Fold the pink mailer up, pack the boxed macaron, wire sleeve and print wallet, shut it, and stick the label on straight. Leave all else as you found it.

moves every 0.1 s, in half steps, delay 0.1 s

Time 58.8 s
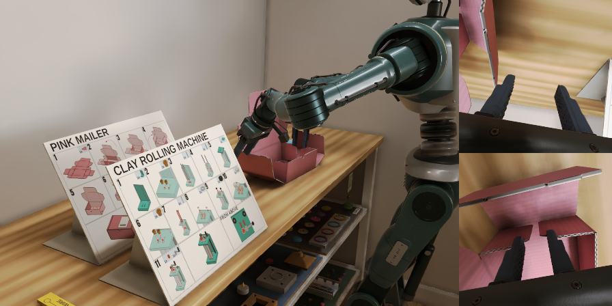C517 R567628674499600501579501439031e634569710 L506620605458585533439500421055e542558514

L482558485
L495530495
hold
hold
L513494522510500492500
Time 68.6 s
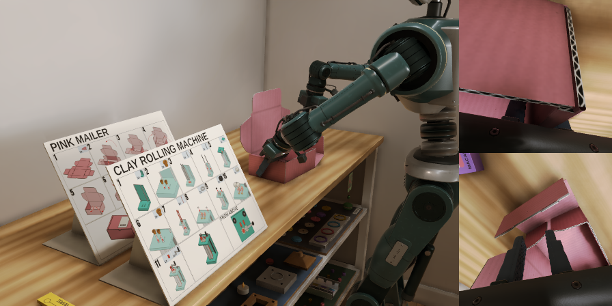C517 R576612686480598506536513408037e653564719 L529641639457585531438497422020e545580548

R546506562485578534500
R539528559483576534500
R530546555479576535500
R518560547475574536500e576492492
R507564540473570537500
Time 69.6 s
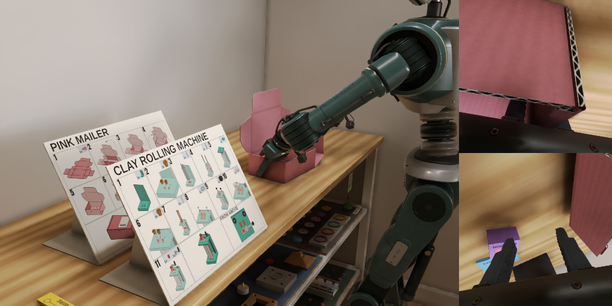C517 R585629705446582516440475424054e685564717 L529641639457585531438497422020e545580548

hold
R473486471490500508500
R451470445479500517500
R445468436476500522500
R450478441476500522500
R455500442474500520500
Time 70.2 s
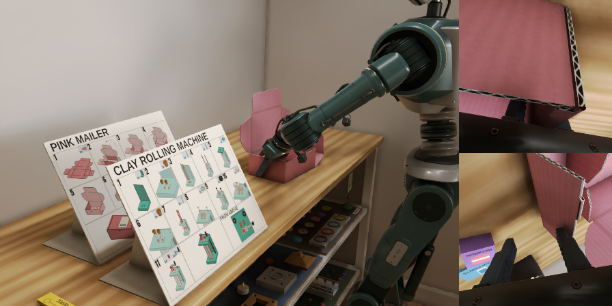C517 R577624695436577505444458428054e681569715 L529641639457585531438497422020e545580548

R458518448476500520500
R464528457485500514500
R469526462e472534484
R470514464503498495500e460530486
R470500464510500490500e451532484
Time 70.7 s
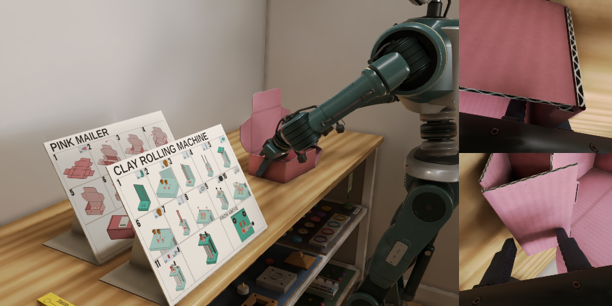C517 R567628682428569495449443436054e675579710 L529641639457585531438497422020e545580548

R470498464517500486500
R472500465521500483500
R483502477514500489500
R492502492505500495500
hold
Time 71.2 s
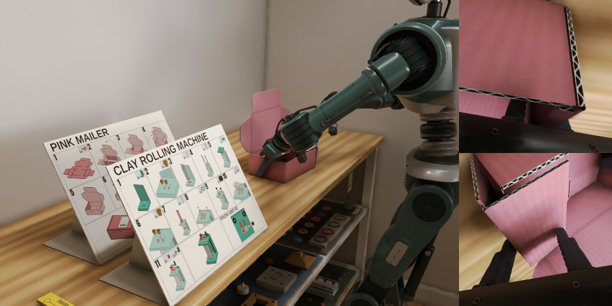C517 R561627675436576505444457429055e663585706 L529641639457585531438497422020e545580548

hold
R492512493519500484494
R487520488538500469488
R490526492542500468500
R498534502533500472500
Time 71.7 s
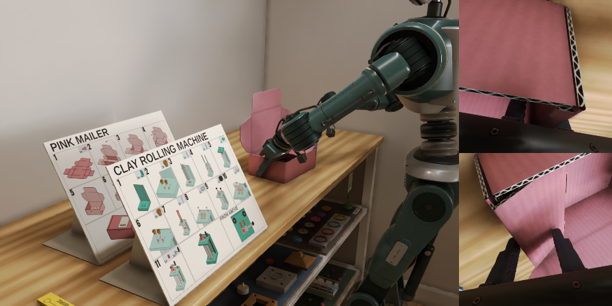C517 R560629674444582515440473424043e655587703 L529641639457585531438497422020e545580548

R506540509524500478497
R508536517517500486466
R508530519508500492500e496498501
R506524517
R503522516
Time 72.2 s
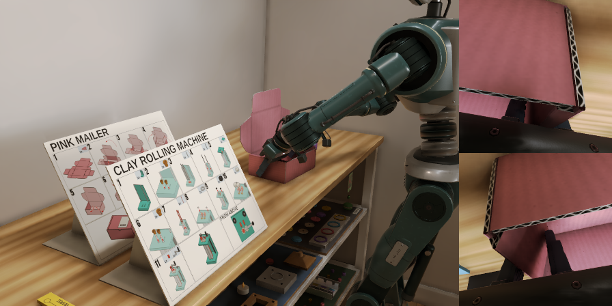C517 R561637676458585532439499421020e647589700 L529641639457585531438497422020e545580548

R500518508
R497516505502500500497
hold
R497514503500502498500
hold
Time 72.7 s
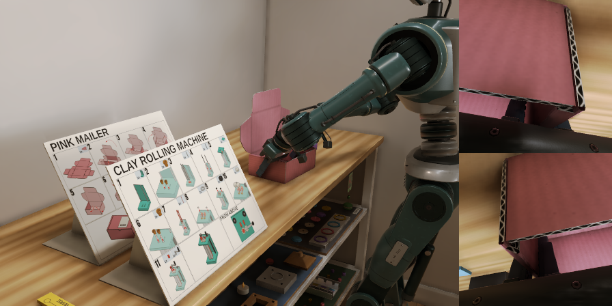C517 R562638677457584532439499421009e648589700 L529641639457585531438497422020e545580548

hold
hold
hold
hold
hold
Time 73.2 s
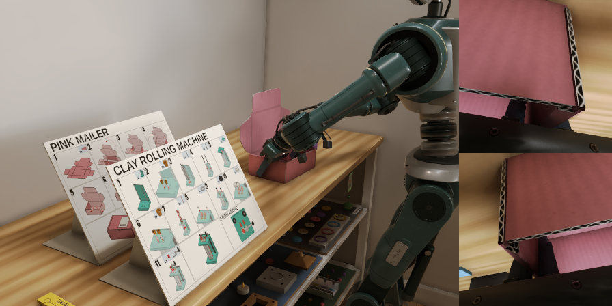C517 R562638677457584532439499421009e648589700 L529641639457585531438497422020e545580548

R497520503503500495500
R497526503507500494500
R498534502
R498540502
R500542502503502493500
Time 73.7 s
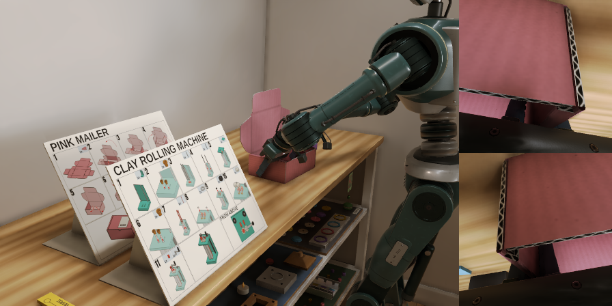C517 R561639677457584534439501421010e648589700 L529640639457585531438497422020e545580548

R500546502
R500546502
R500546502505502493510
R500544502
R498542502507502492500
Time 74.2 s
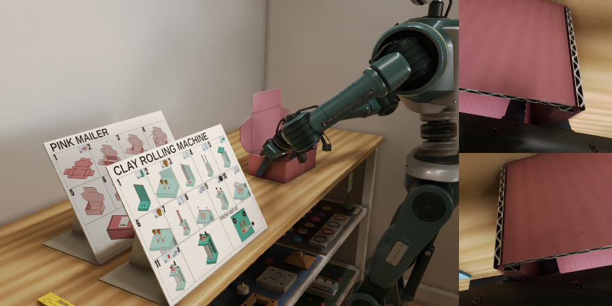C517 R561641677458584533439501421011e648590699 L529640639457585531438497422020e545580548

R497540503
R495538503508502500500
R495538503
hold
hold
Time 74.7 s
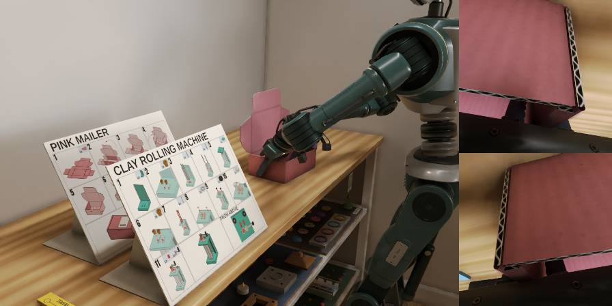C517 R562642677461586533440503420020e646590699 L529640638457585531438497422020e545580548

R495514503 L503510497
R495488503 L502496498
R495450503e490488508 L500460498
R494412501e485476516 L500420500
R498394500e481472518 L501394504
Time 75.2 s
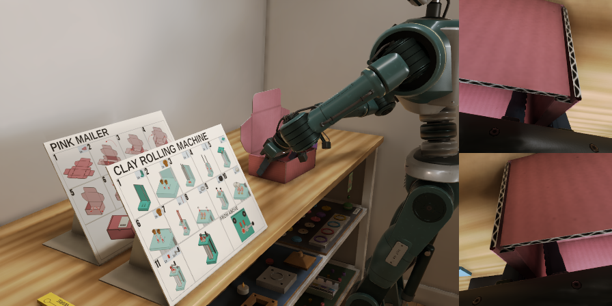C517 R561638677462586534439505421020e645589700 L529638638457585530438497422020e544579547

R503400505500502502540e483472518 L503396497500500500534
R524434534493512497540 L517412466493504495500
R547470566487522495540 L532432432486510491500
R561496581482528494540 L540448411481514486500e485456440
R561506585482528492535 L541454407477516480500
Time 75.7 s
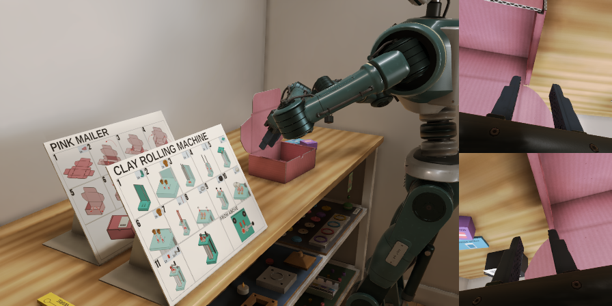C517 R568617687467588534431502428044e651581708 L534612629461588528434495425049e538567538

R557514584484528491500 L538460404477518478500
R555518584486528491500 L538466402476520476500
R555522584486530491500 L538468400476520476500
R550524581486528493500e545474517 L537470398478520476500
R541524567490522492500e534478513 L537470396478520476500
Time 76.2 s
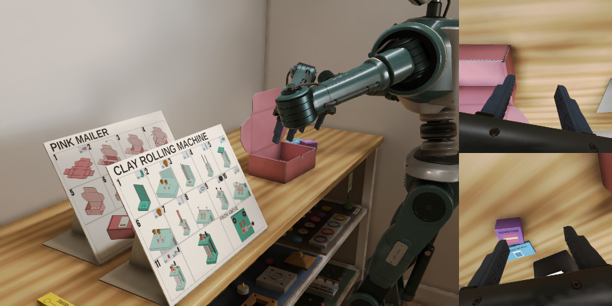C517 R583621709482595527414499448074e666575714 L543602603482597513421494438054e539556520

R529520547495516495500 L536472400480518476500
R515512523 L529476418486514481500
R506504509500504498500 L522482440491510486500
L512492469
R498502500500500500500 L504498489
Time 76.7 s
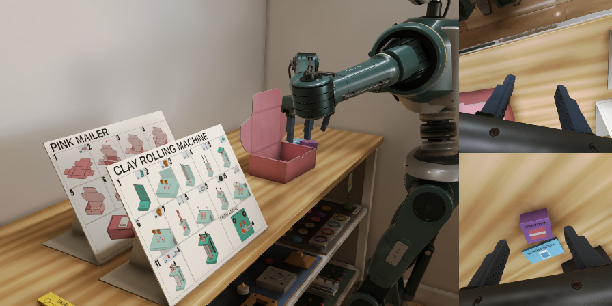C517 R588625717488596525410500457074e669574715 L550595583498600502414500449054e544549507

hold
L500502500498500500500
hold
hold
R492536520500498500497
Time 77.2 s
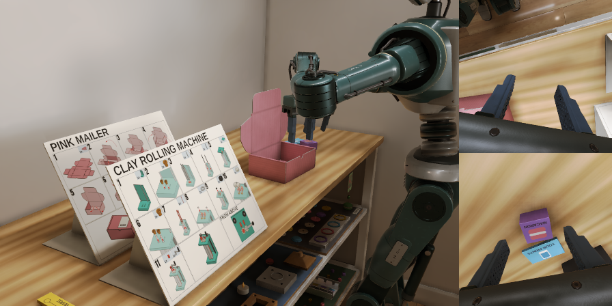C517 R588625717488596525410500457074e669574714 L551595581499600501413500450054e544549506

R484568538500498498496
R485576536
R490562521500500500497
R496542509
R497524505500500502497
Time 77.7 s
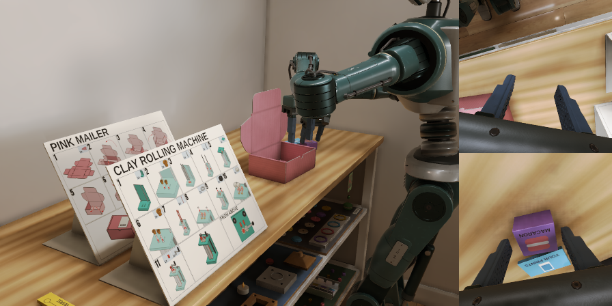C517 R585640724489596525410500457067e666578712 L551595581499600501414500450054e544549506

R498512502
R500506500500500500497
R500502500
R500500500500500500497
hold
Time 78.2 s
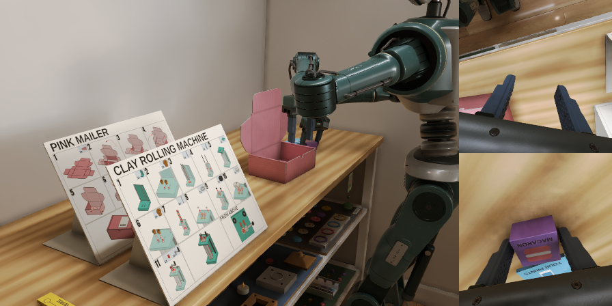C517 R585642724488596525410500457061e665579711 L551595581499600501414500450054e544549506

R500500502500500500497
hold
R500502500500500500497
hold
R500502500500500500497
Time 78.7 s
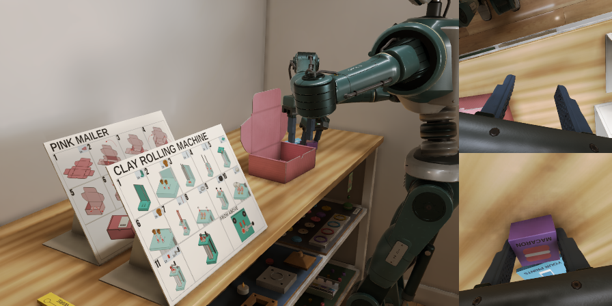C517 R585642724488596525410500457052e665579711 L551595581499600501414500450054e544549506

hold
hold
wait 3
R500480500
R499456494500498500500
R487436460500494500500
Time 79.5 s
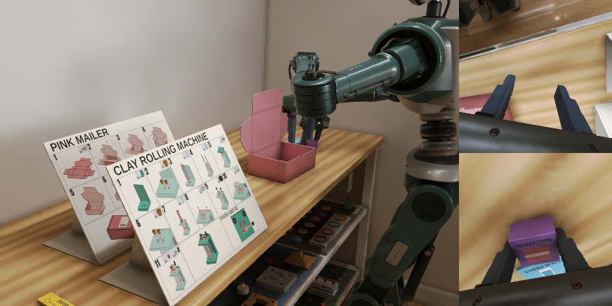C517 R585640724488596525410500456051e666579711 L551595581499600501414500450054e544549506

R479432421500486498500
R468434399500480500500e463500500
R461442394500476500500
R455450395500476498500
R448458395500474498500
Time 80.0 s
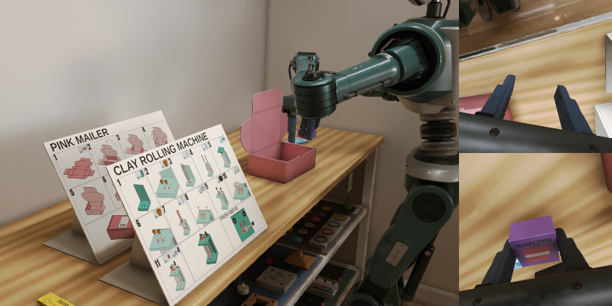C517 R576622700484596522419500441051e655579711 L551595581499600501414500450054e544549506

R441470396500474500500
R432478396498474500500
R425490400500474500500
R421500409500474502500e412500454
R431506427500482502500
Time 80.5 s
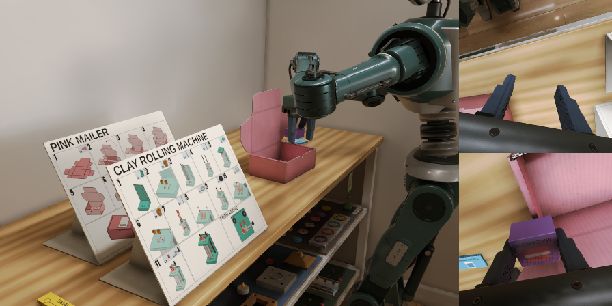C517 R560617675480596518434501425051e637582703 L551595581499600501414500450054e544549506

R449508452500490500500
R474506475
R490502492
hold
hold
hold
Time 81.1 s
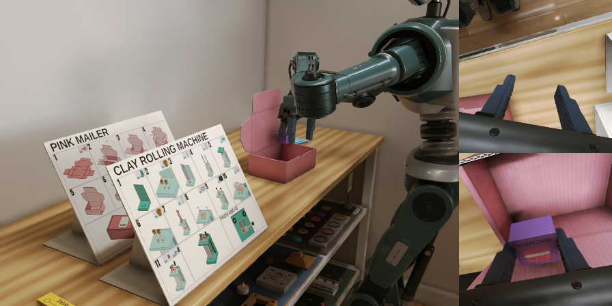C517 R551618666479596517439501421051e625581695 L551595581499600501414500450054e544549506

hold
R502500502
hold
R502500500
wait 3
R497534503500498502500
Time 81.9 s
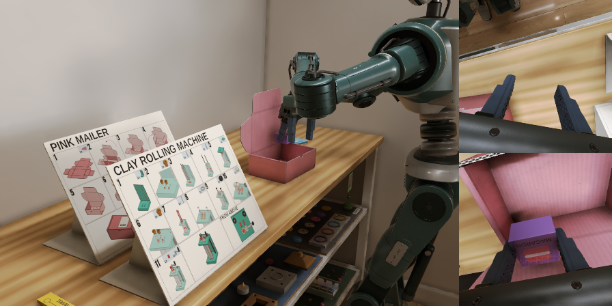C517 R551618666479596517439501421051e626582695 L551595581499600501414500450054e544549506

R493572506
R493594508
R491588506
R495568503
R497542503500500502509
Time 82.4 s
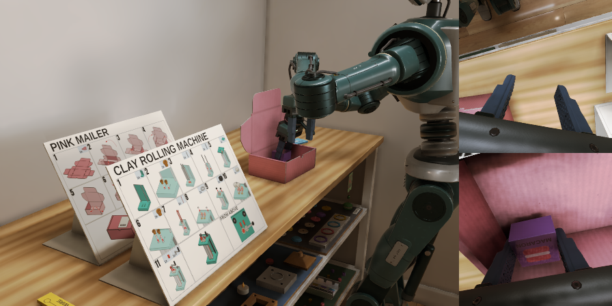C517 R550639668478596517440500420051e629587692 L551595581499600501414500450054e544549506

R498520500
hold
R500498500
R502490500
R504464499e497486513
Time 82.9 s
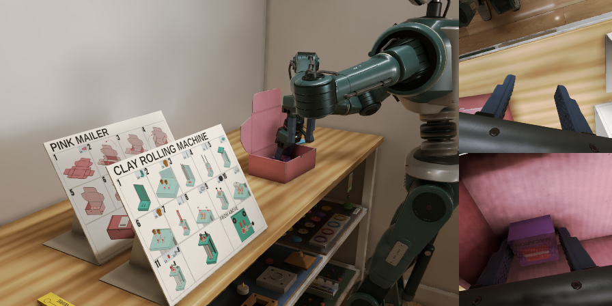C517 R549641668477596517440500420060e629588691 L551595581499600501414500450054e544549506

R505436497
R507408494
R515396495498500498500
R550406505496494493500
R590428517495488487500
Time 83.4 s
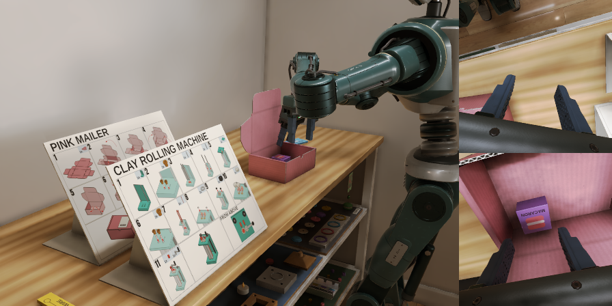C517 R554618667478596516441500419060e629582697 L551595581499600501414500450054e544549506

R614444526492482483500e562462570
R619450529492480483500e570430587
R621456531492482483500e578414587
R623460530490482482500e591428568
R624464532490480482500
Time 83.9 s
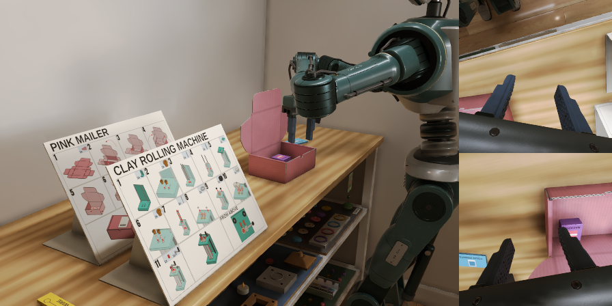C517 R582606674489599508453502411060e644570713 L551596581499600501414500450054e544549506

R620464533490482484500
R598472528491486488500
R570480520494490491500
R537490510
R513498505
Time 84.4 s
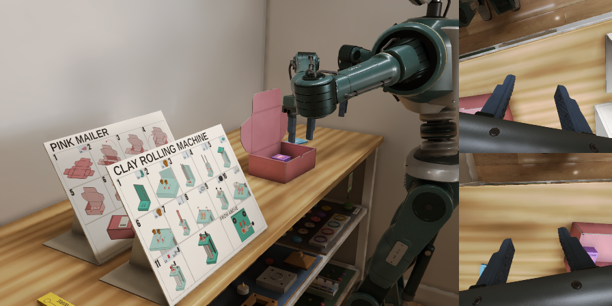C517 R607598681499600500466500406060e669557722 L551595581499600501414500450054e544549506

R502500502500500498500
hold
hold
B500501500
B500502500
B500504500
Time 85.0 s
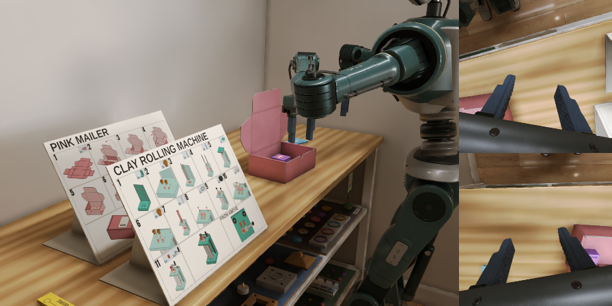C517 R607598681500600500466500406060e670557722 L551595581499600501414500450054e544549506

B500506500
B500508500
B500510500
B500512500
B500514500
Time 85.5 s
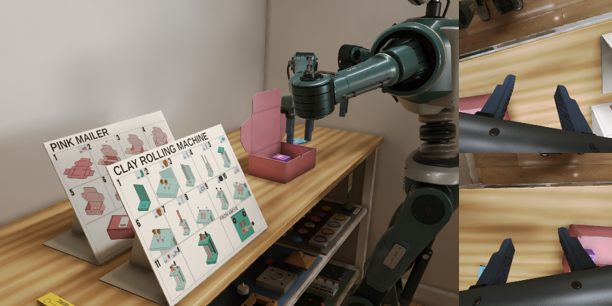C517 R606598678500600500466500406060e668557719 L549595578499600501414500450054e543549503

B500515500
B500516499
B500518499
B500520500
B500522500
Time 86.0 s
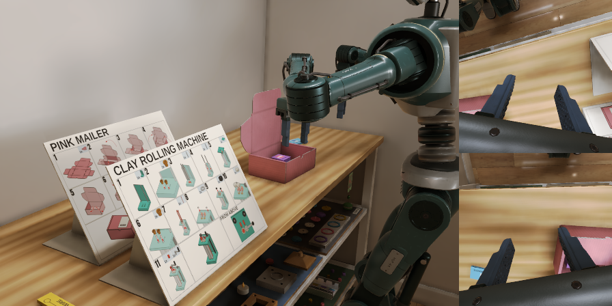C517 R601598670499600500466500406060e663557710 L544595571499600501413500450054e537549494

B500523500
B500524500
B500526500
B500528499
B501529499
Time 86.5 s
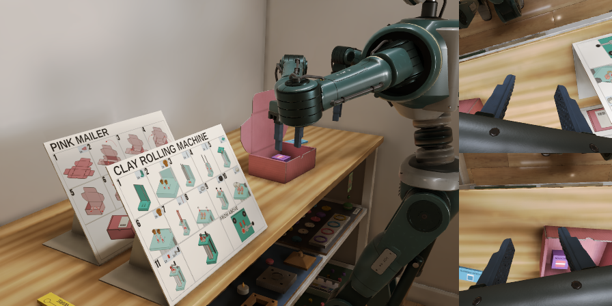C517 R595598659500600500466500406060e656557698 L538595559499600501413500450054e530549483

B501530499
B500531500
B500533500
B500534500
B500535499
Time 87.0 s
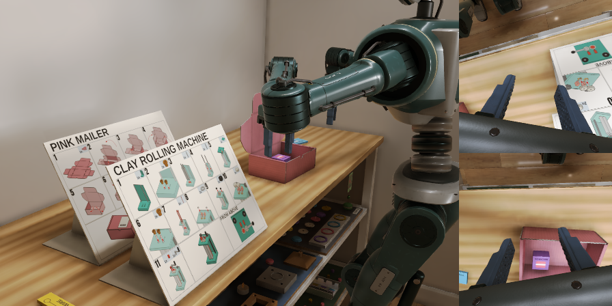C517 R586598645499600500465500406060e648557684 L530595545499600501413500450054e522549468

B500536499
B500537499
B500538500
B500538500
B500539500
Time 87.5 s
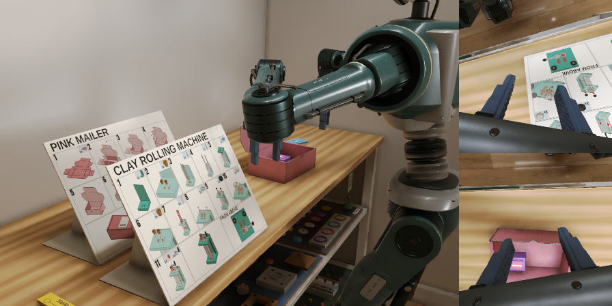C517 R577598628500600500465500406060e638557667 L520595529499600501413500450054e512549452

B500540499
B500540499
B501540499
B501541499
B500542499
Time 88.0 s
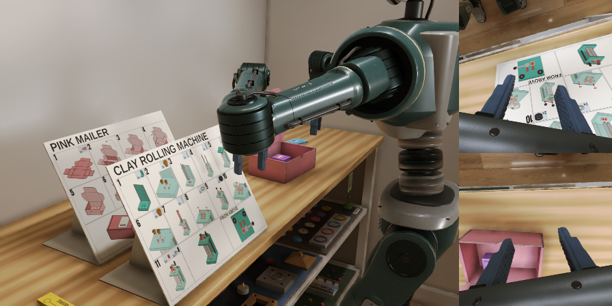C517 R567598612500600500465500406060e630557652 L510595513499600501413500450054e503549437

B500543500
B500542500
B500542500
B500542499
B500542499
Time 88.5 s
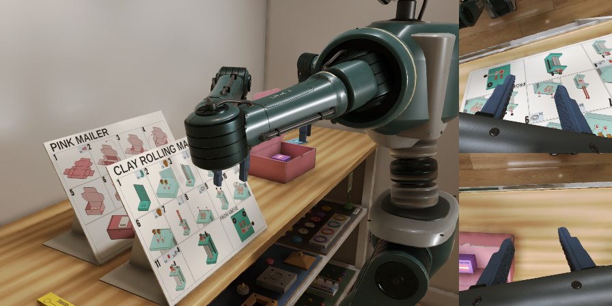C517 R555598591500600500465500406060e616557629 L497595492499600501413500451054e489549415

B500542499
B500542500
B500541500
B501541499
B501541499
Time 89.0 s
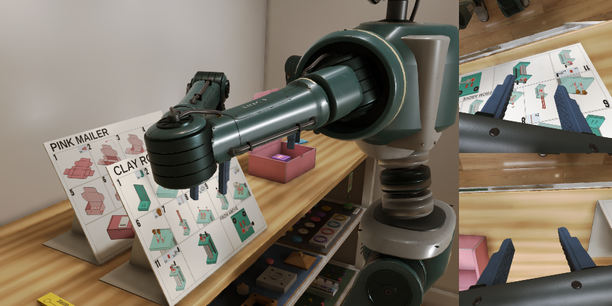C517 R544598572500600500465500406060e605557610 L486595473499600501413500451054e477549396

B500540499
B500540500
B500539500
B500538499
B500537499
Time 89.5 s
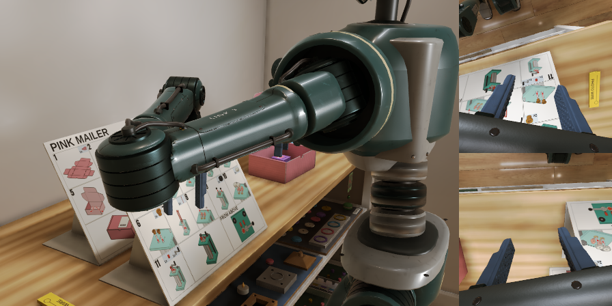C517 R534598556499600500464500407060e597557596 L476595457499600501413500451054e468549381

B500537499
B500536500
B500534500
B500533500
B500532499
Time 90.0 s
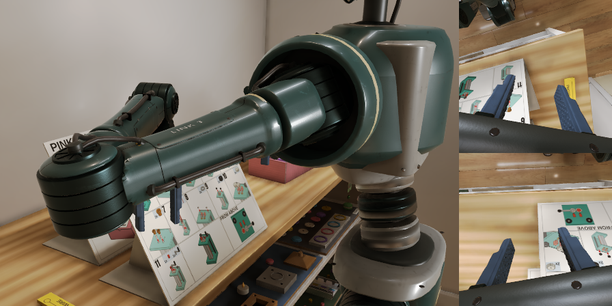C517 R524598539500600500464500407060e587557579 L466595440499600501413500451054e458549365

B500531499
B501530499
B501529500
B500527500
B500525500
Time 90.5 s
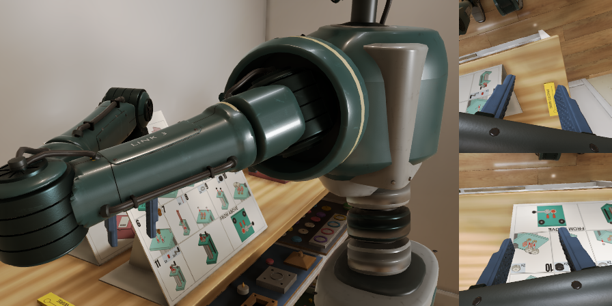C517 R516598526500600500464500407060e579557565 L457595427499600501413500451054e449549352

B500524499
B500523499
B500522500
B500520500
B500517500
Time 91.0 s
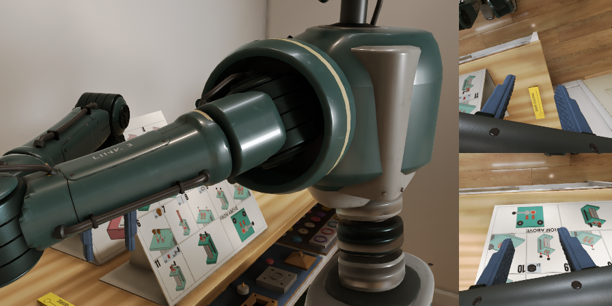C517 R509598514500600500464500407060e571557552 L450595415499600501413500451054e442549339

B500516500
B500515500
B500513500
B500511500
B500509500
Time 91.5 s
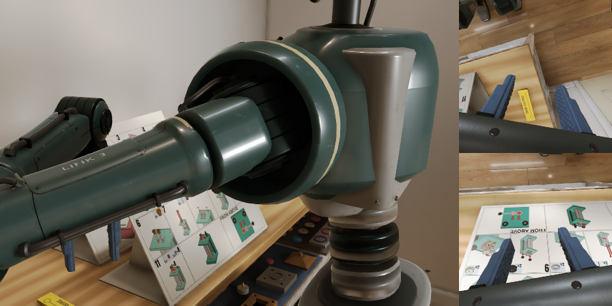C517 R505598508500600500464500407060e568557547 L446595409499600501413500452054e438549334

B500507499
B500506500
hold
B500502500
hold
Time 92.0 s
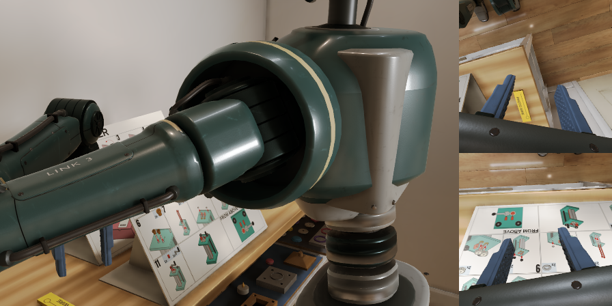C517 R503598505500600500464500407060e566557544 L445595406499600501413500452054e437549331

hold
hold
L491510514500526500500
L481522531500554500500
L474530545498574500500
